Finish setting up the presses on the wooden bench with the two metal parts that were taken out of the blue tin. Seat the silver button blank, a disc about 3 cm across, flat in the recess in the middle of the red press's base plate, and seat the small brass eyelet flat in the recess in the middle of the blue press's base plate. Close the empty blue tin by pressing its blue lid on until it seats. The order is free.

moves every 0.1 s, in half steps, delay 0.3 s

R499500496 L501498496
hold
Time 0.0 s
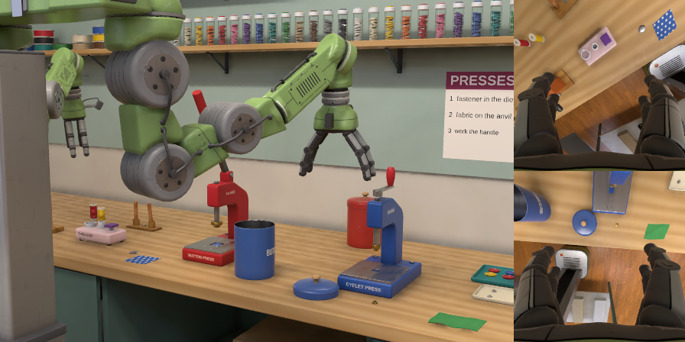C508 R542550609505599510590500456126t518426647i518574647m482574647r482426647e484523560 L364552738506599511534508406126t518574647i518426647m482426647r482574647e363513657

R499498498
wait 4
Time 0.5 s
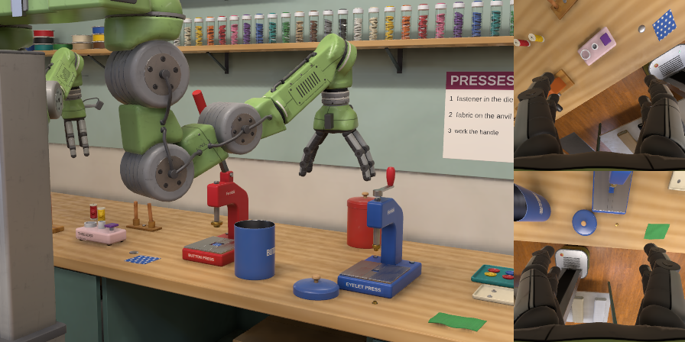C508 R542550609505599510590500456126t518426647i518574647m482574647r482426647e484522560 L364552738506599511534508406126t518574647i518426647m482426647r482574647e363513657

hold
hold
R501500496
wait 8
R499500498502498499500 L501500497502502499500t500499500i500501500m500501500r500499500
R503508497503486497500t500506500i500494500m500494500r500506500 L510508492504512501500t500494500i500506500m500506500r500494500
R507518495504472494500t500512500i500489500m500489500r500511500 L517518488507524502500t500488500i500512500m500512500r500488500
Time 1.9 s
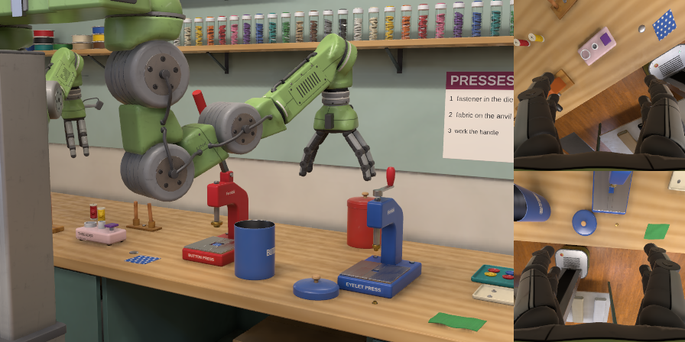C508 R542550609505599510590500456126t518426647i518574647m482574647r482426647e484522560 L363552738506599511534508406126t518574647i518426647m482426647r482574647e363513657

R511526496506460492500i500489500m500489500r500511500 L526530484511536502500t500488500i500512500m500512500r500488500
R516530496509450488500t500509499i500489499m500489499r500511499 L532536482514544503500t500491500i500511500m500511500r500489500
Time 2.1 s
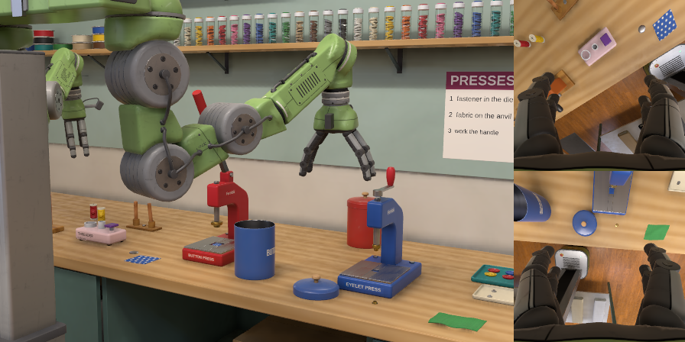C508 R542551609506599511591499459126t518427647i518573647m482573647r482427647e484524560 L364552738506599512530510405126t518572647i518428647m482428647r482572647e363514657

R516536496508444487500t500506500i500489500m500489500r500511500e506550492 L535540479516546503500t500494500i500511500m500511500r500489500e508532482
R516536496508442487500t500506500i500489500m500489500r500511500e501522496 L535540479516546503500t500495500i500511500m500511500r500489500e511550464
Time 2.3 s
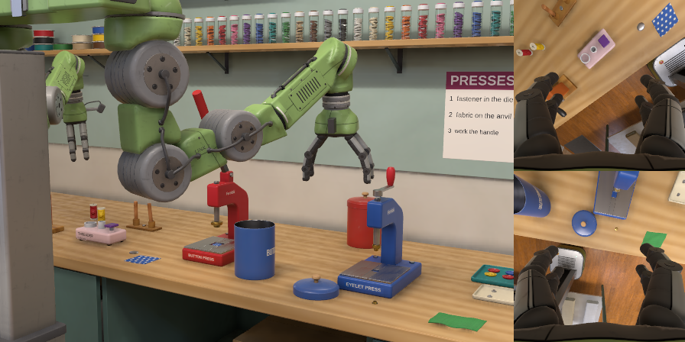C508 R543553609507599514596497473111t518436647i518564647m482564647r482436647e485528560 L367556737507599515518514403110t518563647i518437647m482437647r482563647e364519654

R516536496507442485500t500506500i500488500m500488500r500512500 L533542480517546505500t500495500i500511500m500511500r500489500
R516538496508442482500t500506500i500489499m500489499r500511499 L533544480515546507500t500494500i500511498m500511498r500489498
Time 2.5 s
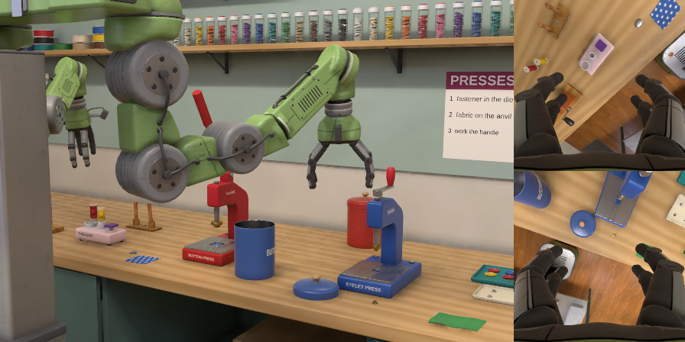C508 R545556609508598517599494488104t518440647i518559647m482559647r482441647e485532559 L370559736508598518505518402103t518560647i518441647m482441647r482559647e365522652

R516538498507444483500t500507500i500489494m500489494r500511494 L533542484515546507500t500493500i500511494m500511494r500489494
R516540498506444481500t500508500i500488489m500488489r500512489 L534548482515546507500t500492500i500512489m500512489r500488489
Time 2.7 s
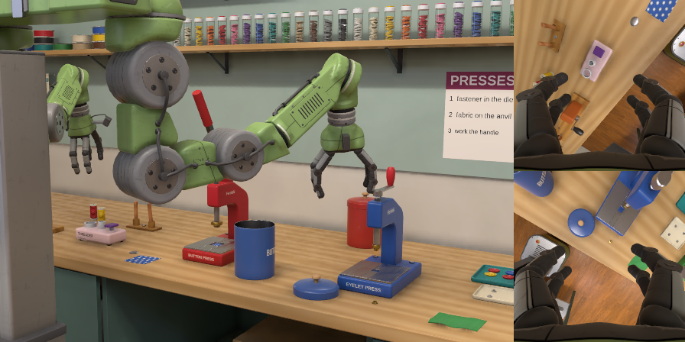C508 R546560609508597521599490509094t518443647i518553647m482553647r482447647e485535558 L374564734510597523488524404093t518557647i518448647m482448647r482552647e366526648

R516540498505444479500t500509499i500487485m500487485r500513485 L534546482516546509500t500491499i500513486m500513486r500487486
R516540496503444478500t500509495i500489489m500489489r500511489 L534546482515544512500t500491495i500511489m500511489r500489489
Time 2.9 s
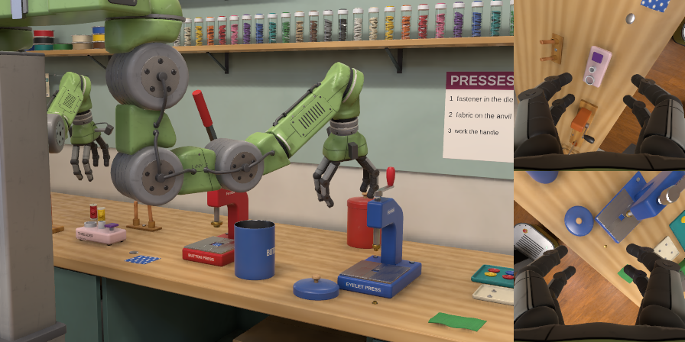C508 R548564609510596526594483529083t518447647i518546646m482546646r482454646e485540556 L377568732512596526471529409083t518553647i518454646m482454646r482546646e367532644

R516540498502444476500t500509492i500489494m500489494r500510494 L534548482515544514500t500491492i500511494m500511494r500489494
R515542499502444476500t500509488i500490498m500490498r500510498 L534550482515544514500t500491489i500503498m500503498r500497498
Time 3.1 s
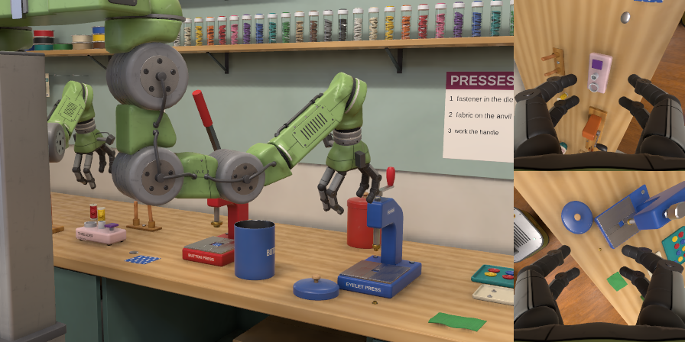C508 R551570610511594531582474551066t518453647i518535637m482535637r482465637e485547555 L382574730514594531451533420066t518547647i518465637m482465637r482535637e369540638

R515542499499446475500t500512488i500494499m500494499r500506499 L534550482516544515500t500488488i500504499m500504499r500496499
R515542499499446473500t500510492i500494500m500494500r500506500 L533550484516544515500t500490491
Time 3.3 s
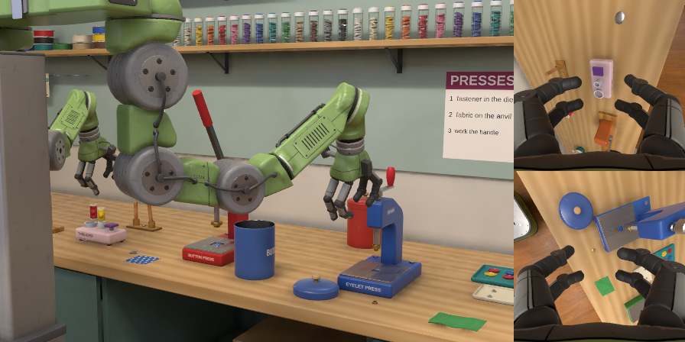C508 R553574610512593534567467567054t518460642i518529631m482529631r482471631e486552554 L386580729514593534437535431053t518540643i518471631m482471631r482529631e370544634

R515544499498448471500t500508496i500495500m500495500r500505500 L532552482517542517500t500491495
R515546499497448469500t500506499i500496500m500496500e494520496 L532552482518542519500t500503502i500504499m500504499r500496499e508526463
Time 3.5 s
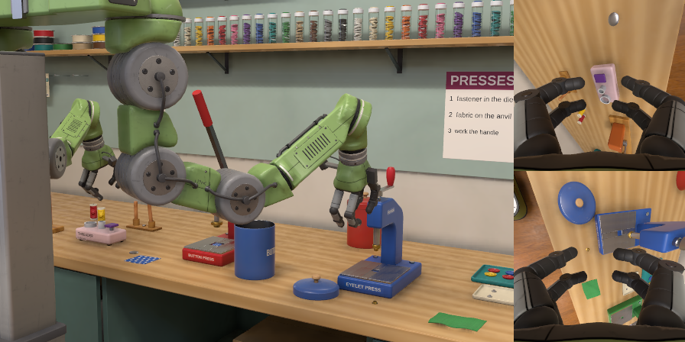C508 R554579610513592537549462578042t518466635i518524631m482524631r482476631e485556553 L389585727515592537424534445045t518534636i518473631m482473631r482527631e371548630

R514544497497448469500t500505500 L534554482518542519500t500496498i500511496m500511496r500489496
R512546498497450467500t500507500 L534554482518540519500t500498499i500502500m500502500r500498500
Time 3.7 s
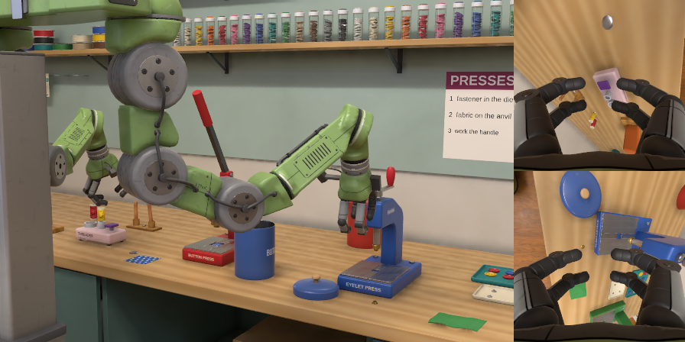C508 R556584610516591539528458586033t518472631i518521631m482521631r482478631e485560553 L393591726515591540414532460037t518528631i518474630m482474630r482526630e372552626

R512548498496450465500t500503499i500497499m500497499r500503499 L534556482516540522500t500492496i500505498m500505498r500495498
R515548499493450464500t500505498i500493497m500493497r500507497 L532556482517540524500t500498500i500495502m500495502r500506502
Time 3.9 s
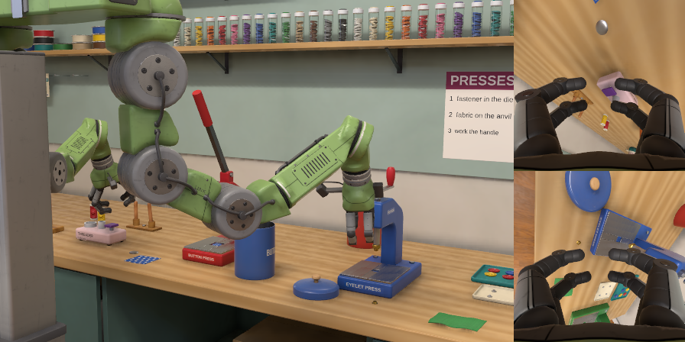C508 R558587610517590540512457590029t518475631i518520631m482520631r482480631e484561552 L396595724515589542408528472037t518529632i518476630m482476630r482524630e372553624

R515548499493452464500t500499500i500499500m500499500r500501500 L533554484519538523500
R515548499493454462500t500502501i500502501m500502501r500498501 L530554483516534522500i500495502m500495502r500505502
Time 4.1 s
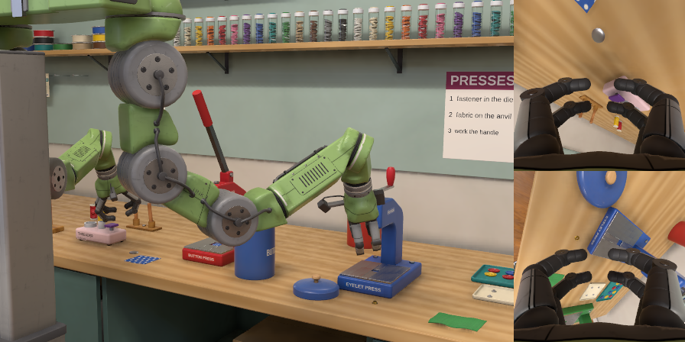C508 R560594610521588543484459590024t518479631i518519631m482519631r482481631e482565550 L400603722514588546402520492029t518525630i518480629m482480629r482520629e374558619

R513550500492454460500 L525544487515528518500
R513548500492456460500 L517532489511522513500
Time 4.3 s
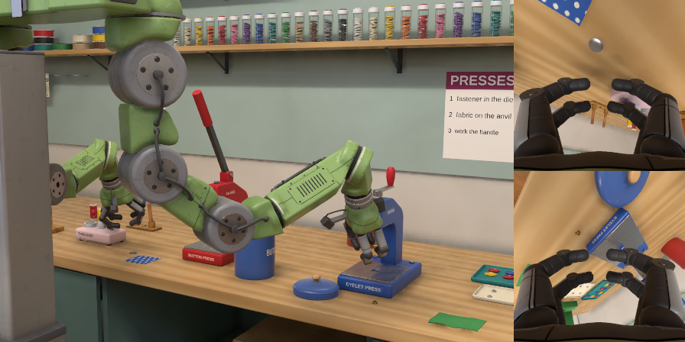C508 R561598610524586545469463588020t518480630i518516629m482516629r482484629e481567549 L403607721514586549401514503028t518523630i518479629m482479629r482521629e374559617

R512546498492458460500 L508516493506512506500
R512544498492460465500 L501504497
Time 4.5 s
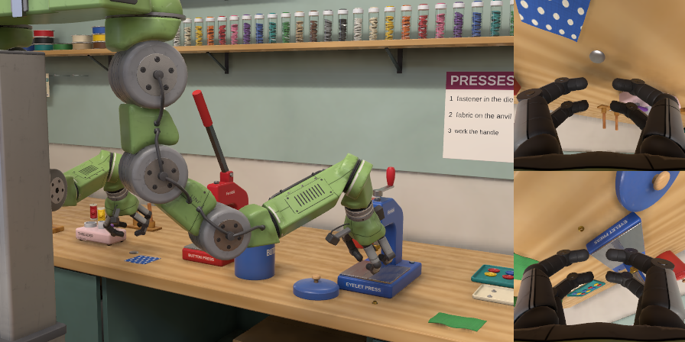C508 R563605611528583547445474579021t518481631i518518631m482518631r482482631e478571548 L407614719513584553402504518032t518524630i518476630m482476630r482524630e375562613

R508536499494468470500 L499500498500500500500
R506526500496478478500
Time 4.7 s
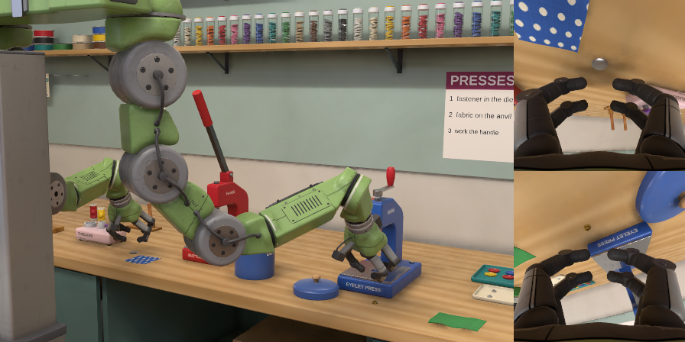C508 R565609611531581549433482572021t518481631i518519631m482519631r482481631e477572547 L408616719513583554403500523032t518524630i518476631m482476631r482524631e375563612

R502514499498488488500
hold
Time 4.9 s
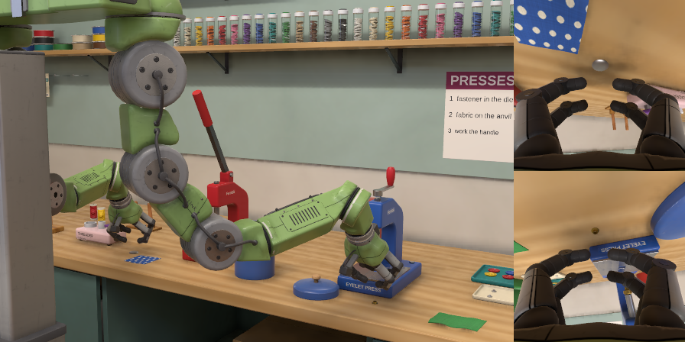C508 R566614611535578552421495561021t518481631i518519631m482519631r482481631e475574546 L408616719513583555403500524032t518524630i518476631m482476631r482524631e375563612

hold
hold
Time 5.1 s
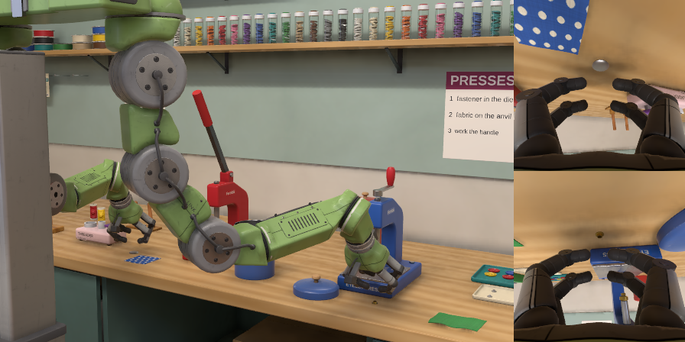C508 R567616611536577553418500557021t518481631i518519631m482519631r482481631e474575545 L409616719513583554403500524032t518524630i518476631m482476631r482524631e375563612

hold
R497498497 L497498497
R497496497
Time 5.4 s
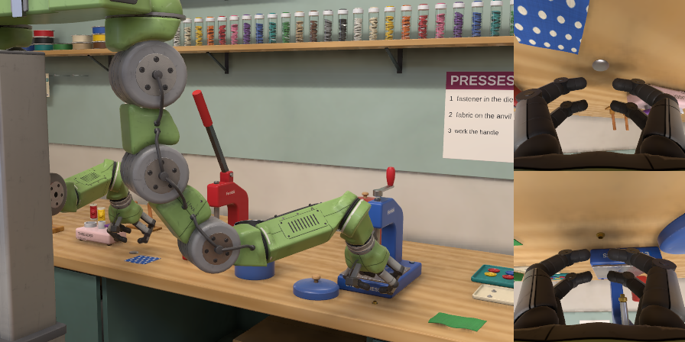C508 R567616611536577553417500556021t518481631i518519631m482519631r482481631e474575545 L408616719513583554403500524032t518524630i518476631m482476631r482524631e375563612

hold
L497498499
hold
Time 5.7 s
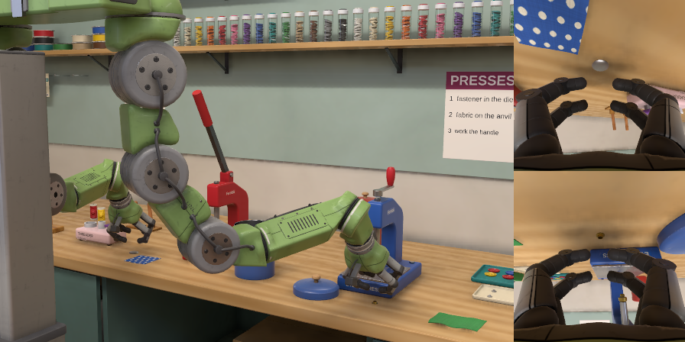C508 R567616611536577553417500556021t518481631i518519631m482519631r482481631e474575545 L408616719513583554403500524032t518524630i518476631m482476631r482524631e375563611

hold
L500516506
L501534515
L500534513
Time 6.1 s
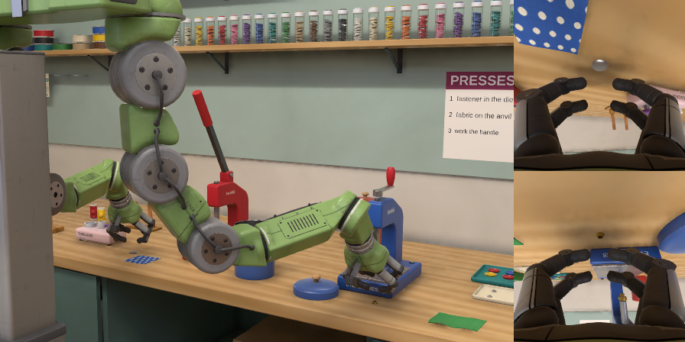C508 R567616611536577553417500557021t518481631i518519631m482519631r482481631e474575545 L408616719513583554403500524032t518524630i518476631m482476631r482524631e375563611

L500524506
L499518503
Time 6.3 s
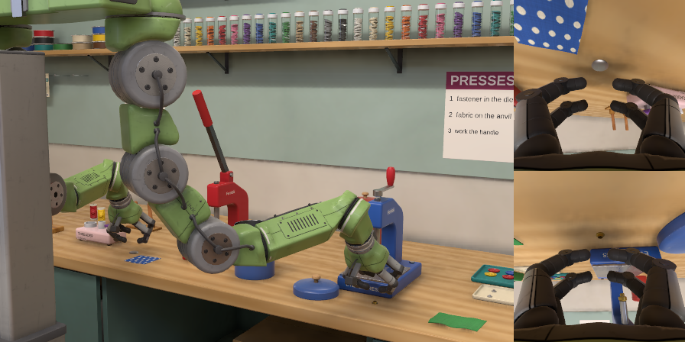C508 R567616611536577553417500557021t518481631i518519631m482519631r482481631e474575545 L408617719513583554403500524032t518524630i518476631m482476631r482524631e375564612

L498512501
L499506498
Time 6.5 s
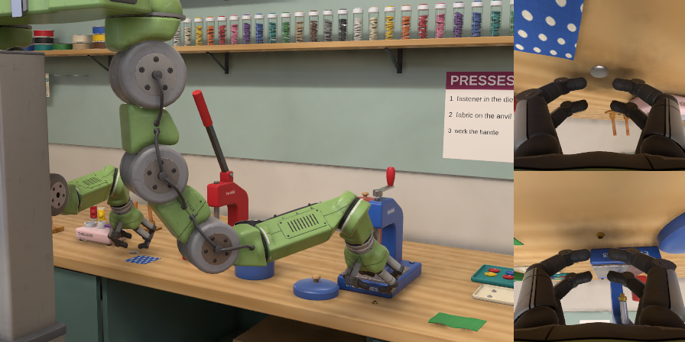C508 R567616611536577553417500557021t518481631i518519631m482519631r482481631e474575545 L409622721513583554403500524032t518524630i518476631m482476631r482524631e375564614

hold
hold
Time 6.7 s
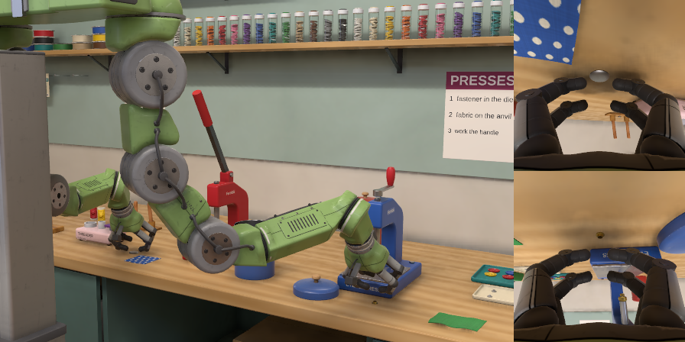C508 R567616611536577553417500557021t518481631i518519631m482519631r482481631e474575545 L409624722513583554403500524032t518524630i518476631m482476631r482524631e375565614

hold
Lt500494500i500505500m500505500r500494500
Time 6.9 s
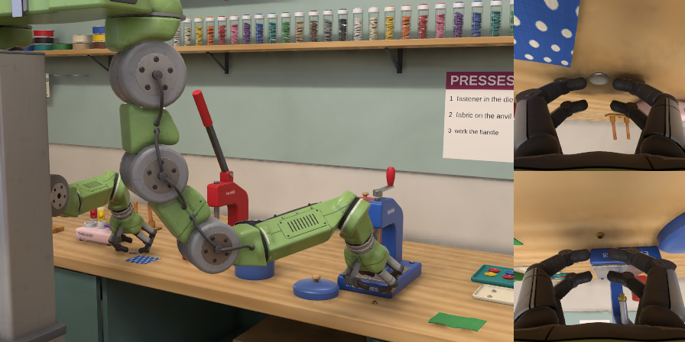C508 R567616611536577553417500557021t518481631i518519631m482519631r482481631e474575545 L409624721513583555403500524032t518524630i518476630m482476631r482524631e376565615

Li500510500r500490500
Li500505500m500505500r500495500
Li500504500m500505500r500495500
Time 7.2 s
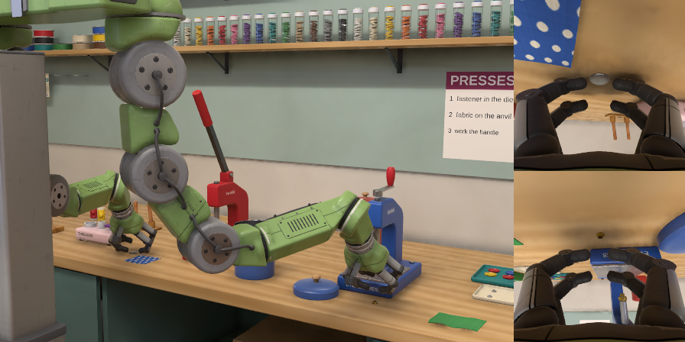C508 R567616611536577553417500557021t518481631i518519631m482519631r482481631e474575545 L409624721513583554403500524031t518523630i518476630m482476631r482524631e376565615

Lt500503500i500499500m500505500r500497500
Li500501500m500501500r500499500
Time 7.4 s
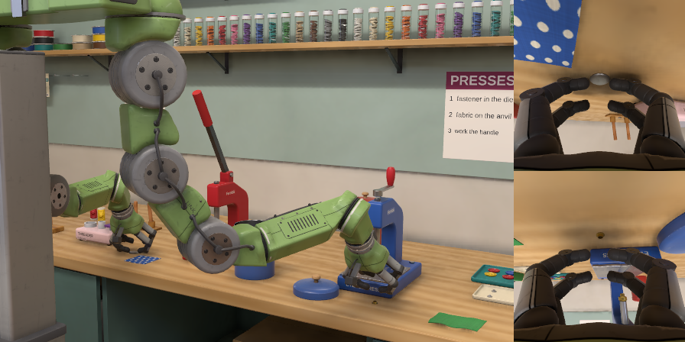C508 R567616611536577553418500557021t518481631i518519631m482519631r482481631e474575545 L409624721513583554403500524021t518519630i518482630m482480631r482518631e376565615

Lt500499499i500505498m500503498r500496498
L497500499t500496499i500507498m500504497r500495497
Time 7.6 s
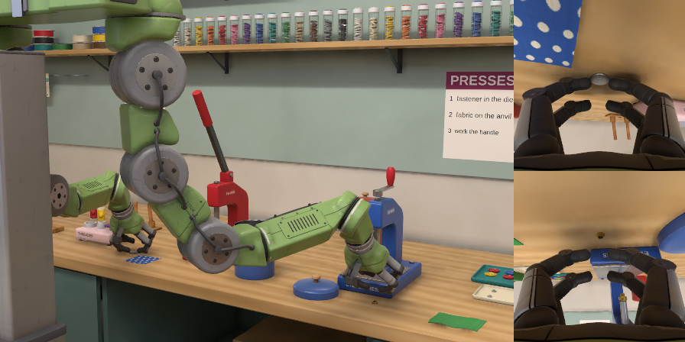C508 R567616611536577553418500557021t518481631i518519631m482519631r482481631e474575545 L409624721513583554403500524021t518519630i518482630m482482631r482516631e376565615

L497498499t500496499m500504498r500495498
L497494499m500503499
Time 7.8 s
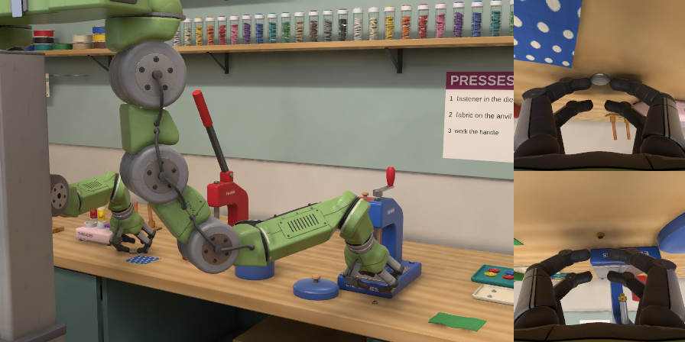C508 R567616611536577553418500557021t518481631i518519631m482519631r482481631e474575545 L409624721513583554403500524023t518521630i518482630m482483631r482516631e376565615

L499488498
L501476497500502500500t500498499i500504499m500499501r500501501
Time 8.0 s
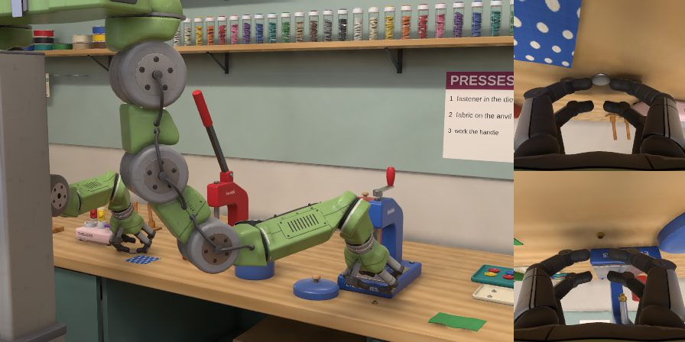C508 R567616611536577553417500557021t518481631i518519631m482519631r482481631e474575545 L409624721513583554403500524021t518520630i518483630m482486628r482512628e376565614

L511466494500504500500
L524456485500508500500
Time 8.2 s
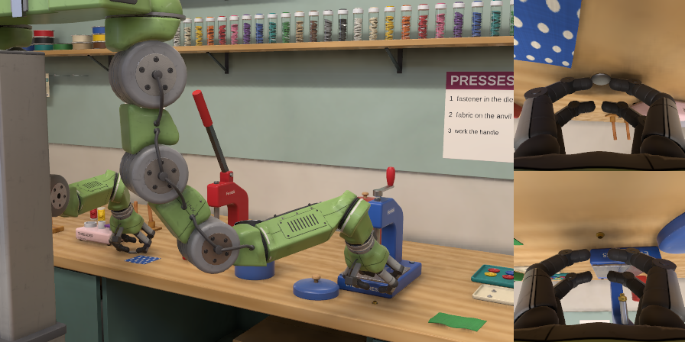C508 R567616611536577553417500557021t518481631i518519631m482519631r482481631e474575545 L409624721513583554403500524021t518520631i518483630m482487628r482511628e375565614

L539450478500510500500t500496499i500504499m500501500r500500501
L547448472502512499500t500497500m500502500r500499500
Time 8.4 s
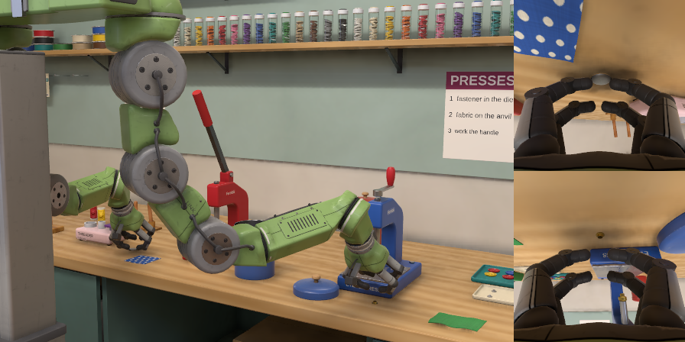C508 R567616611536577553417500557021t518481631i518519631m482519631r482481631e474575545 L410620721514583554403500525019t518520630i518484630m482487629r482511629e376564614

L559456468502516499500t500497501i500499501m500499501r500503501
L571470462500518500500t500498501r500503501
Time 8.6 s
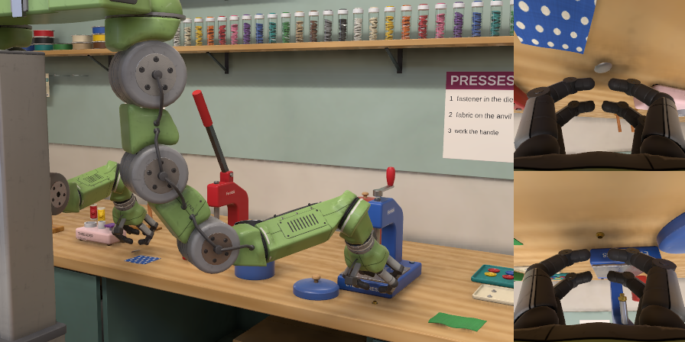C508 R567616611536577553418500557021t518481631i518519631m482519631r482481631e474575545 L413616719515583554404500528016t518518630i518486630m482486629r482512629e376564613

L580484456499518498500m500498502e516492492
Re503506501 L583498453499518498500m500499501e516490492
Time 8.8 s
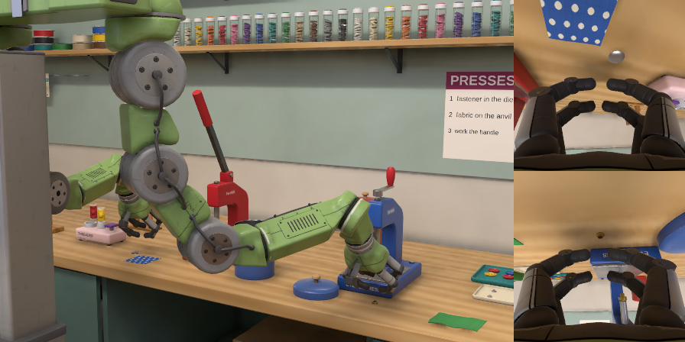C508 R567616611536577553418500557021t518481631i518519631m482519631r482481631e474575545 L420610715519582554406500534012t518516630i518488629m482487629r482512630e377562611

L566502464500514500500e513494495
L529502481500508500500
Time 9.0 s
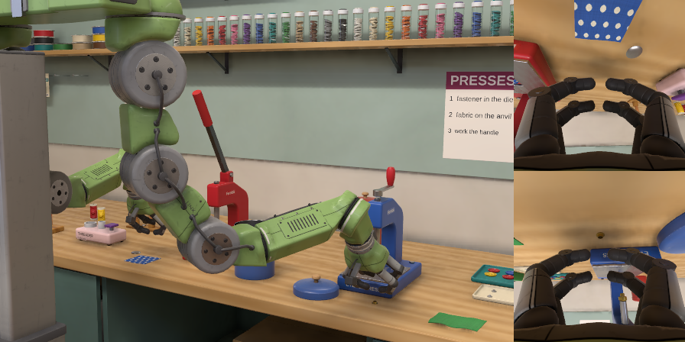C508 R567616611536577553418500557021t518481631i518519631m482519631r482481631e474575545 L427608712521582552408499538012t518515630i518486630m482486630r482514630e378562611

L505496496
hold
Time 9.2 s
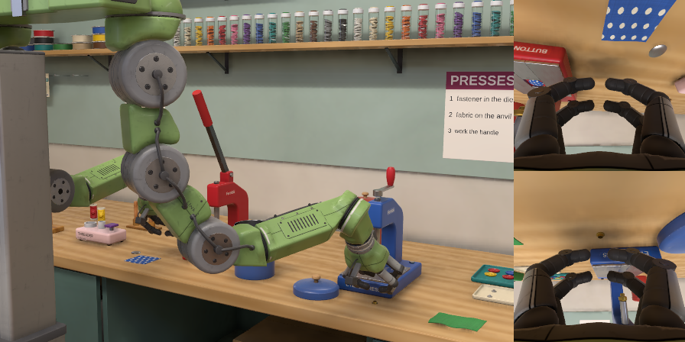C508 R567616611536577553417500557021t518481631i518519631m482519631r482481631e474575545 L436609707525582551410500544012t518515630i518486630m482485631r482514630e379561610

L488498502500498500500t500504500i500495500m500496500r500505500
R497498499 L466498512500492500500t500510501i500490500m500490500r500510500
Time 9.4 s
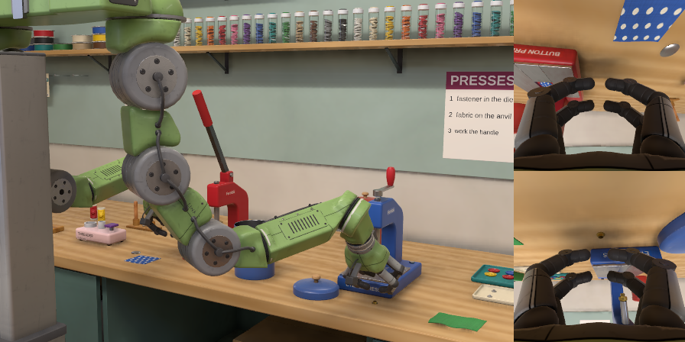C508 R567616611536577553418500557021t518481631i518519631m482519631r482481631e474576545 L438609706525582551411499546012t518515630i518486630m482485631r482514630e380561609

L443498525500486500500i500490500
L425504533500484500500
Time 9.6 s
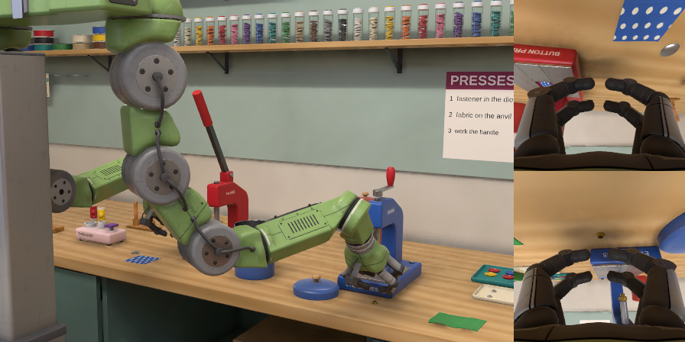C508 R567616611536577553417500556021t518481631i518519631m482519631r482481631e474576545 L438608706526582551411500546012t518515630i518486630m482485631r482514630e380561609

L417514536500482500500t500502500
L417526536499480498500t500501499
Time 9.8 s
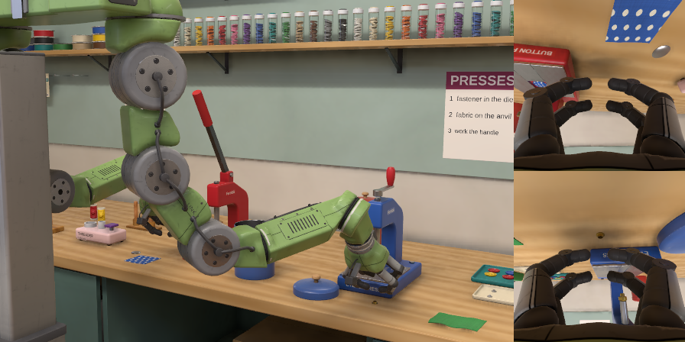C508 R567616611536577553417500556021t518481631i518519631m482519631r482481631e474576545 L432608709523582552409499541028t518522631i518479630m482478631r482522630e379561609

L427532533497482499500
L441530525500486500500
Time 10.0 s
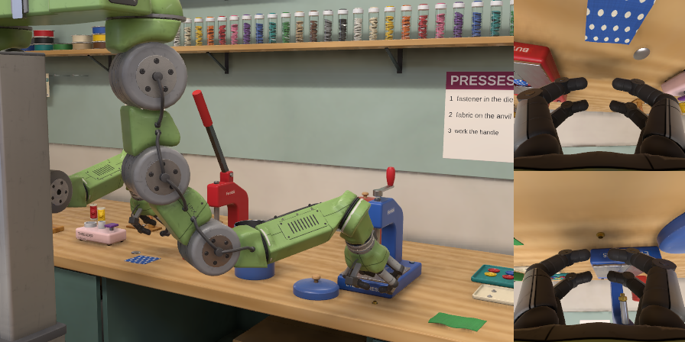C508 R567616611536577553417500556021t518481631i518519631m482519631r482481631e474576545 L423610713520583553406500535032t518524631i518476630m482476631r482524630e377562610

L459522517501490502500
L479512506
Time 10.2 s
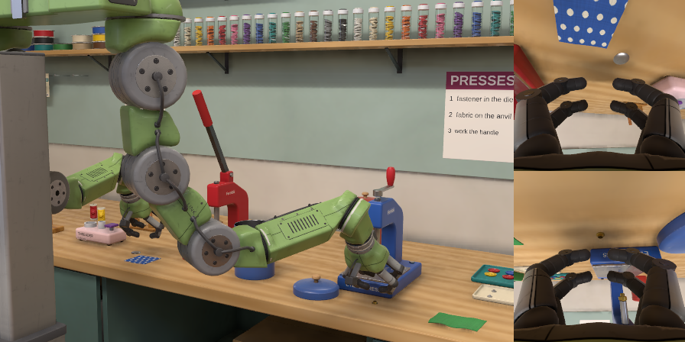C508 R567616611536577553417500556021t518481631i518519631m482519631r482481631e474576545 L415613717517583553404501529033t518525631i518476630m482476631r482524631e376563611

hold
hold
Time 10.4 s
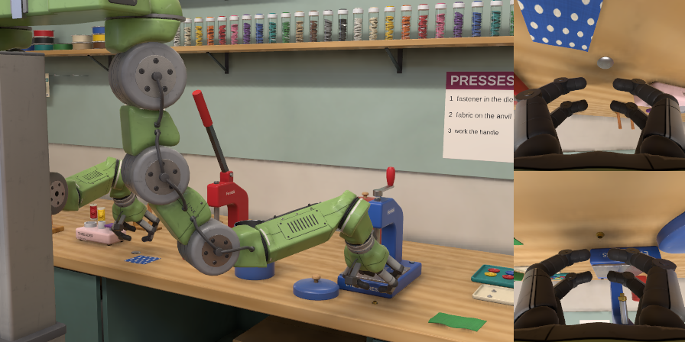C508 R567616611536577553417500556021t518481631i518519631m482519631r482481631e474576545 L410616719514583554403500525033t518525630i518475630m482476631r482524631e375563612

hold
hold
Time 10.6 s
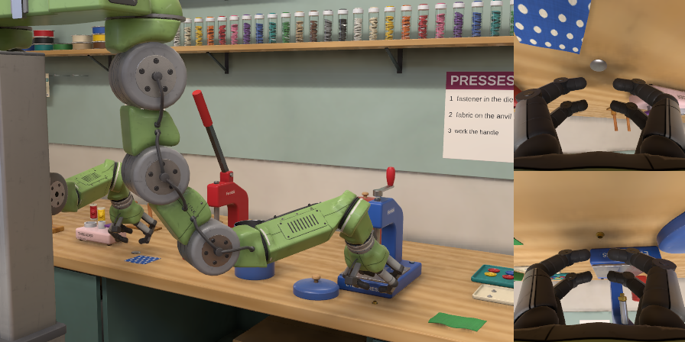C508 R567616611536577553417500557021t518481631i518519631m482519631r482481631e474576545 L409617719514583554403500525033t518525630i518475630m482476631r482524631e375563612

L502516506
L504532511
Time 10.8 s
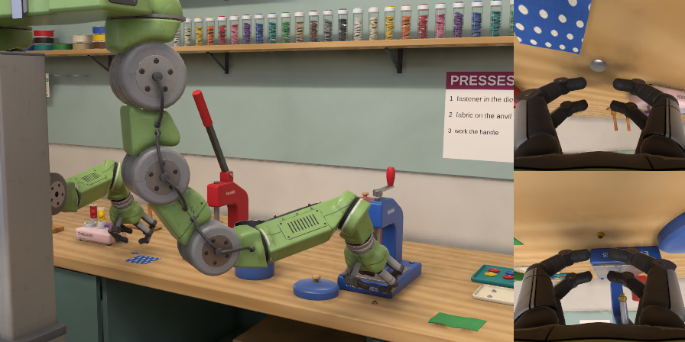C508 R567616611536577553417500557021t518481631i518519631m482519631r482481631e474576545 L409617719514583554403500525033t518525630i518475630m482476631r482524631e375563612

L505532509
L502522506
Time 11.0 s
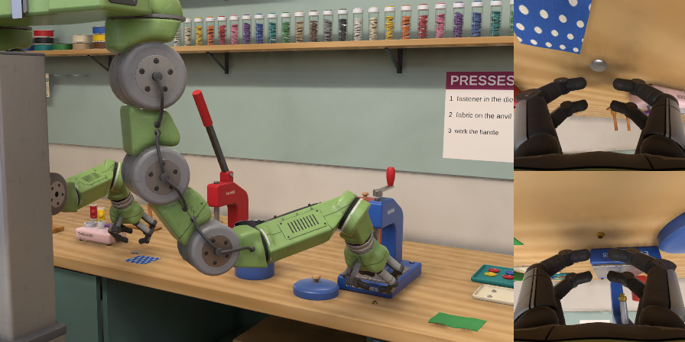C508 R567616611536577553417500557021t518481631i518519631m482519631r482481631e474576545 L410618720514583554403500525033t518525630i518475630m482476631r482524631e375564613

L500516500
L497512499
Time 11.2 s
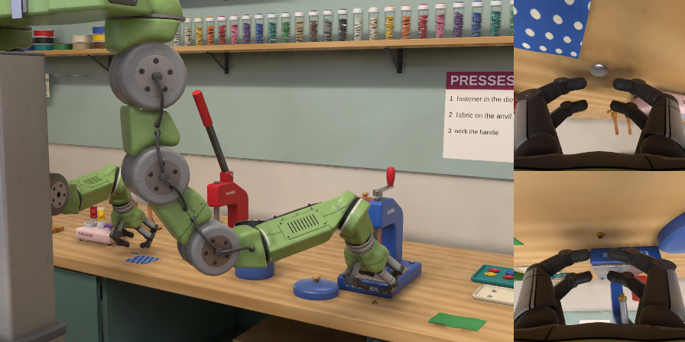C508 R567616611536577553418500557021t518481631i518519631m482519631r482481631e474576545 L410621721514583554403500525033t518525630i518475630m482476631r482524631e376564614

hold
L497502499
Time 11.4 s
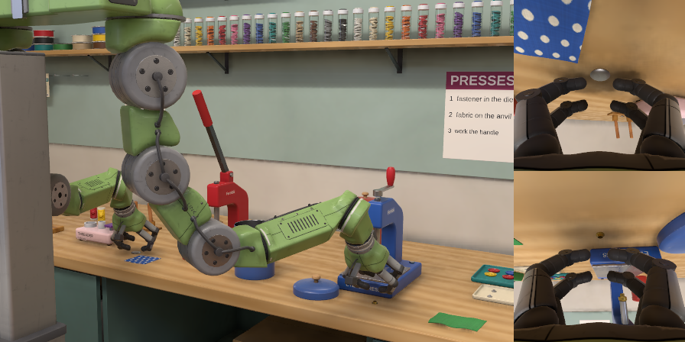C508 R567616611536577553417500557021t518481631i518519631m482519631r482481631e474576545 L411624721514583554403500525033t518525630i518475630m482476631r482524631e376564615

hold
hold
